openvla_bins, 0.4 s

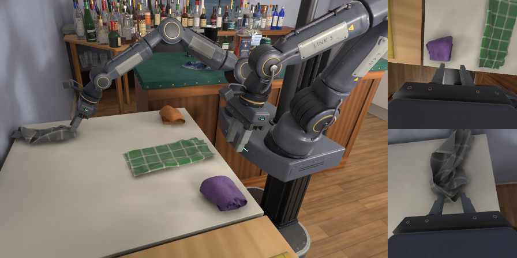R -468 -11 975, -56 79 23, -34 -47 81, 41. L 110 36 678, -24 84 48, -39 -54 75, 37. Base. Camera 1301, 4 -87 -49

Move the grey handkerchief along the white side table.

128 134 131 128 128 128 95 128 128 128 128 128 128 85 128 128 128
